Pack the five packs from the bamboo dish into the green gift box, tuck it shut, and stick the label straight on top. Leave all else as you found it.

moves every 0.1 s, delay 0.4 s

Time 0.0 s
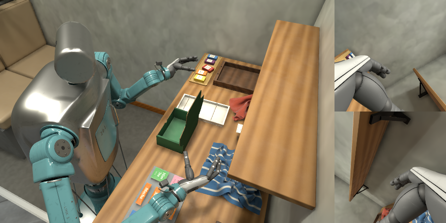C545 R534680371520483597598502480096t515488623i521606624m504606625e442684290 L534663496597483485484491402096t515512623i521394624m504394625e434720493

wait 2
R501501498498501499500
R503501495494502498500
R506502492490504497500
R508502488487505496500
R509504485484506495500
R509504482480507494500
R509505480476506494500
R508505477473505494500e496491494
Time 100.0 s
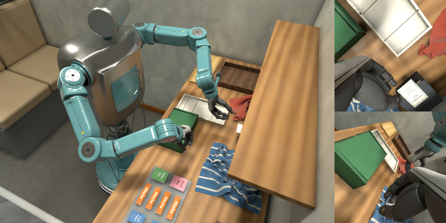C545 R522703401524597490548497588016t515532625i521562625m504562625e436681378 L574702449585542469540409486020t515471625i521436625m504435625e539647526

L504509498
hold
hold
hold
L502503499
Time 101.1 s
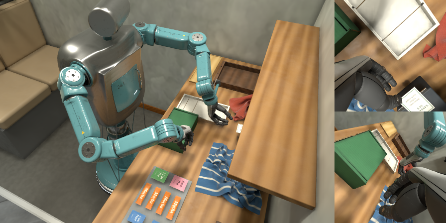C545 R522703401524597490548497588016t515532625i521562625m504562625e436681378 L578714449585542469540409486020t515471625i521436625m504435625e538654523

L515504494
L511501496
L506500497
L503500499
hold
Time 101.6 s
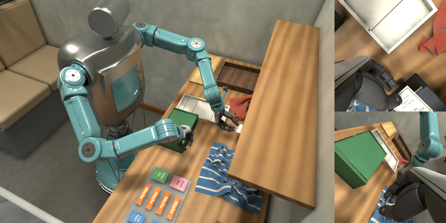C545 R522703401524597490548497588016t515532625i521562625m504562625e436681378 L587722445585542468540409485020t515471625i521436625m504435625e536659518

hold
Lt500497500i500503500m500503500
Lt500494500i500505500m500505500
Li500505500m500505500
Lt500495500i500506500m500505500
Lt500495500i500506500m500505500
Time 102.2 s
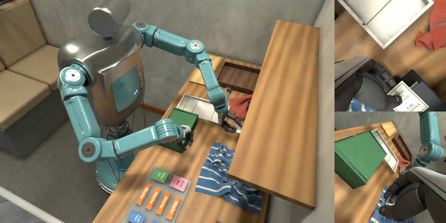C545 R522703401524597490548497588016t515532625i521562625m504562625e436681378 L590722445585542468540409485020t515471625i521436625m504435625e535659517

Lt500495500i500506500m500505500
Lt500495500i500506500m500505500
Lt500495500i500505500m500506500
Lt500497499i500503499m500501499
L499497500t500494498i499504498m500501499
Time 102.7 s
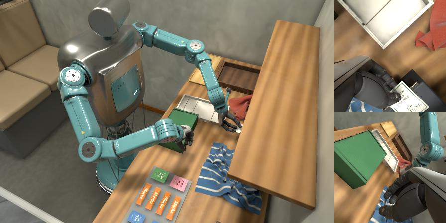C545 R522703401524597490548497588016t515532625i521562625m504562625e436681378 L590722445585542468540409485005t515463625i521444626m504443626e535659517

L498493501i499504498
L496486502i500501499
L491478503i500500499
L482468506i500498500e507477514
L474463510
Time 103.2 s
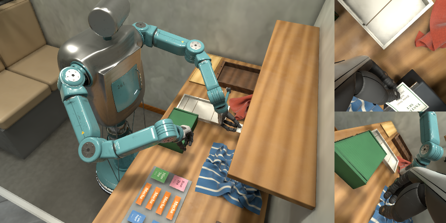C545 R522703401524597490548497588016t515532625i521562625m504562625e436681378 L590721445585542468539409485000t515461625i521450625m504447625e536659517

L465462510
L458465506500501501500
L453475495501503501500
L450485486501504501500
L448492479501504502500
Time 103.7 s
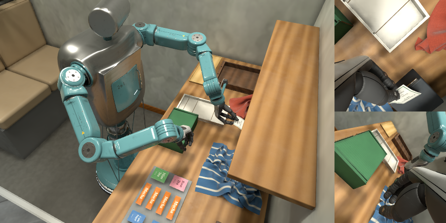C545 R522704401524597490548497588016t515532625i521562625m504562625e436681378 L581706448585542468539409485000t515461625i520450625m504447625e539648525

L448494476501504502500
L448496475501505502500e488494469
L449496476501505502500e487493471
L451496477501505501500
L455497479501505501500
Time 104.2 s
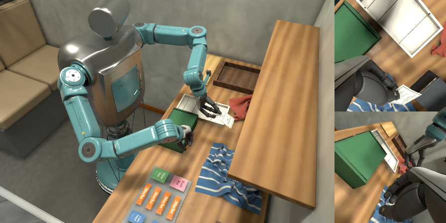C545 R522704401524597490548497588016t515532625i521562625m504562625e436681378 L558697443583544464540410483000t515461625i520450625m504447625e538644522

L467498484500504501500
L479498490
L490499495500501501500t502493498i501498500m500501499
hold
hold
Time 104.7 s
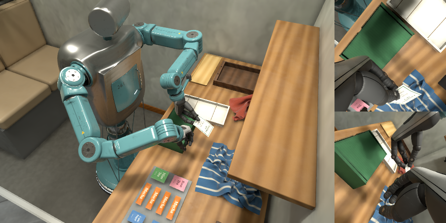C545 R522703401524597490548497588016t515532625i521562625m504562625e436681378 L531695430578546457540411477000t515461625i520450625m504447625e530641504

hold
B495500502
B484500508
B468499516
B455499522
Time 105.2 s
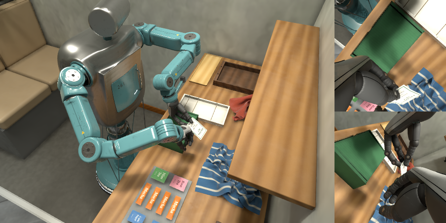C545 R522703401524597490548497588016t515532625i521562625m504562625e436681378 L527694427577547456541412477000t515461625i521450625m504447625e529641502

B449499525
B450499525
B457499522
B470499515
B487499507
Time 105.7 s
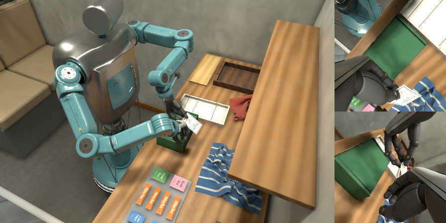C545 R514703414525597492543497590016t515532625i521562625m504562625e428681388 L517694440579547460542412479000t515461625i521450625m504447625e512641517

hold
hold
hold
hold
hold
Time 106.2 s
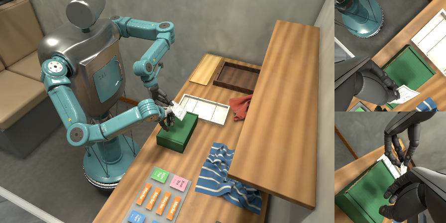C545 R503703428526596493538497592016t515532625i521562625m504562625e421681395 L505694454581547465543412482000t515461625i521450625m504447625e499641528

hold
R511504501 L501511501497501501500
R520507503 L500522502494501502500
R526509504500501500500 L501528503493502503500
R525509503 L501526503493502503500
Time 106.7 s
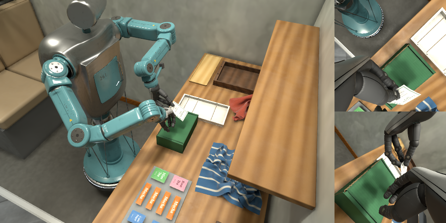C545 R505703427525597493538497592016t515532625i521562625m504562625e421681394 L506694453581547465543412481000t515461625i521450625m504447625e500641528

R516505501 L500516502
hold
R500500500
hold
hold
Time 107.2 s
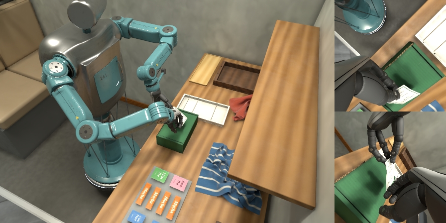C545 R515707429525597493539497592016t515532625i521562625m504562625e429680400 L506705454578546458546412489000t515461625i521450625m504447625e502649533

hold
hold
L501500499
hold
hold
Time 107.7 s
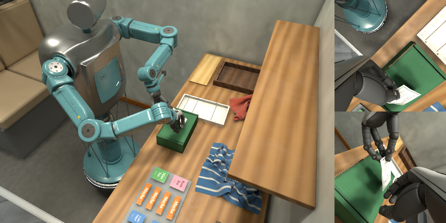C545 R515707429525597493539497592016t515532625i521562625m504562625e429680400 L506706454578546458546412489000t515461625i521450625m504447625e502649533

hold
R502502504 L502504499499498500500
R506504510 L504509497498497500500
R511509520 L506515496498495500500
R515513528 L505519496498495500500
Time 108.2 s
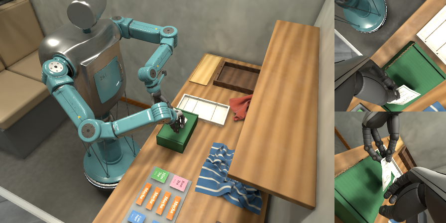C545 R515707429525597493539497592016t515532625i521562625m504562625e429680400 L507706454578546458546412489000t515461625i521450625m504447625e502649533

R516517532 L502518497498497499500
R515518530 L499515500
R510517520 L498510501
R505515510 L498506501
R501510504 L498503500
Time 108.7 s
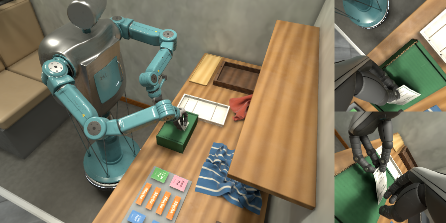C545 R521713439525597493539497592016t515532625i521562625m504562625e435682407 L509713453581544462546411495000t515461625i521450625m504447625e501654531

R500506502 L499501500
hold
hold
hold
R500501499
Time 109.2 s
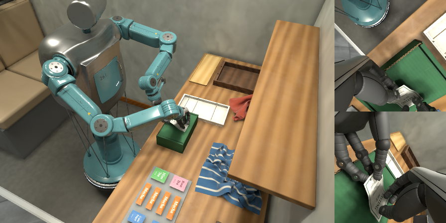C545 R523719445525597493539497592016t515532625i521562625m504562625e437684411 L508716453581544462546411496000t515461625i521450625m504447625e501656531

R500502500
R500503500t500499499
R500504500
hold
hold
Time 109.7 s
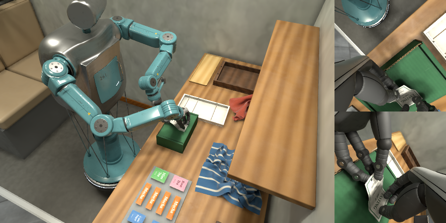C545 R523719445525596493539497592015t515532625i521562625m504562625e436684411 L508716453581544462546411496000t515461625i521450626m504446625e501656531

R500504499t500502500i500499500m500499500
Rt501508498i500496499m500497499
Rt501513497i500493498m500496499
Rt501512496i500492497m500496498
Rt499494502i500503501m500502501
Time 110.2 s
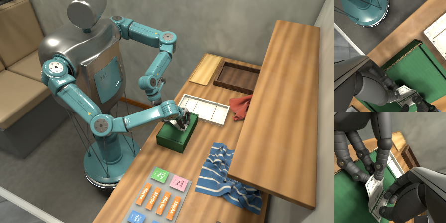C545 R523720446525596493539496592016t515531624i521562625m504562625e436684412 L508716453581544462546411496000t515461625i521450626m504446625e501656531

Rt499490503 Lt501495498i500499500
R500503499i500509503 Lt500498499
R500504500t500493502i500509503 Lt500501500m500499500
R500505500t500494502i500508503m500501500 Lt500501500i500498501m500498500
Rt500494502i501508503 Lt500502500i500497501m500497500
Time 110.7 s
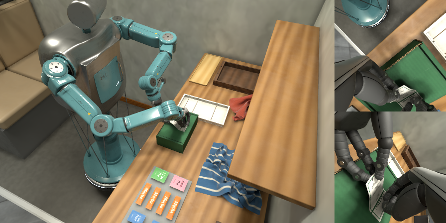C545 R523720445525596493539496592007t515537623i521557623m504561625e436685412 L508716453581544462546411496000t515461625i521450626m504446625e501656531

Ri501508502 Lt500502500i500495501m500497500
Rt501495501i501508502 Lt500505500i500488502m500494501
Ri501508502 Lt500506500i500485499m500493501
R500505499i501508502 Lt500504500i500487498m500495501
Li500486496m500498500
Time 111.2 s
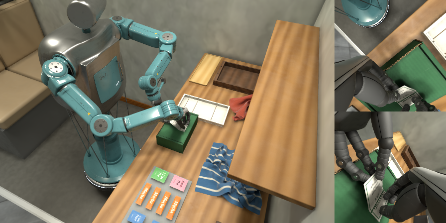C545 R523720446526596493539496592015t514532625i521560625m504562625e436684412 L508716453581544462546411496002t515463625i521449626m504444624e501656531

Rt501497500 Li500493499
Rt501498500 Li500501501
Li500506501
Rt501500500i500507501 L499500501
L497500502i500503500
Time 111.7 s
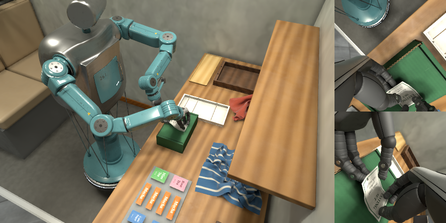C545 R524719445526596493539496592018t515530625i521562626m504562625e436684412 L508716453581544462546411496018t515468625i521432624m504439625e501656531

Rt501501500 L492500503
L489499506
Rt501501500 L485499510
Rt501501500 L482500514501501498500
Rt501502500 L480505522503503495500
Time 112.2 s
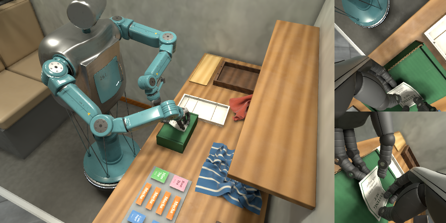C545 R523719445526596493539496592019t515529625i521564626m504562625e436684411 L506716454581544462546411496016t515469625i521438625m504438625e501656532

Ri501505501 L482510527504505492500
Ri501504501 L495517525505506490500
Rt501502499i501504500 L508521519505506491500e502503505
Rt501502499i501503500 L513516509503504494500
Rt501503499 L512508501
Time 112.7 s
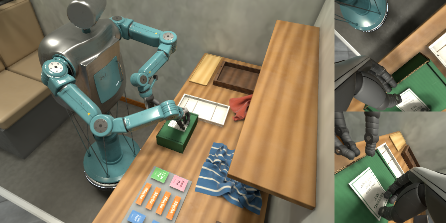C545 R523719445526596493539496592018t515530625i521564626m504562625e436684411 L497717462583540460540409491016t515469625i521438625m504438625e502656533

R500505501i500502501 L508503497
L505502497
Ri500502501
hold
Rt500500501
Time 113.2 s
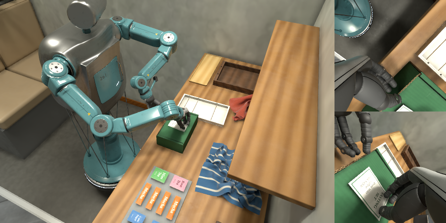C545 R524720445526596493539497592016t516532624i522564625m504562625e437685411 L501723467584534457530406485016t515469625i521438625m504438625e503658535

Rt500499501i500502501
Rt499499501
R499504500
R497504501t499498500
R494504502
R490503504t500497500
R486503506t500499500i501501501
R484503507
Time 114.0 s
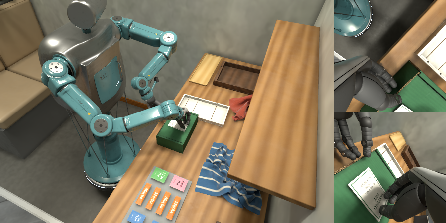C545 R523720446526596493539496592015t515533624i521563625m504562625e436685411 L501723466584534457531406485016t515469625i521438625m504438625e503658535

R484503507
R484504508i501500500
R484503508
R483503508
R484503507
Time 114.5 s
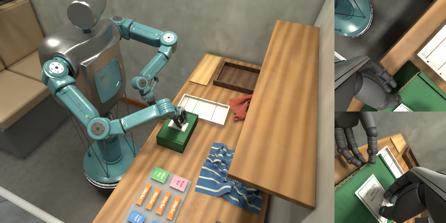C545 R518719448526596493539496592017t515531624i521563626m504562625e432688408 L501723466583534457531406485016t515469625i521438625m504438625e503658535

R485503506i500501500
R488503505
R492503504
R495503503i500501500
hold
